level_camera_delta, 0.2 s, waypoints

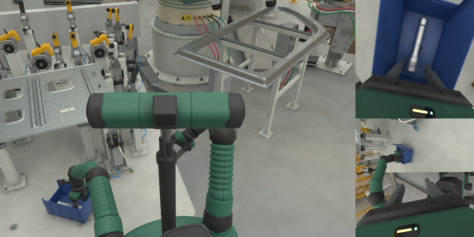R -53 1029 1080, -67 71 -21, 68 70 21, 65. L -534 1388 1087, -11 99 3, 28 0 96, 65. Base. Camera 1442, 0 59 80, 100 0 0

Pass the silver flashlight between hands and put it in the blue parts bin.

R500500500500500500500 L500450500500500500500 B500500500
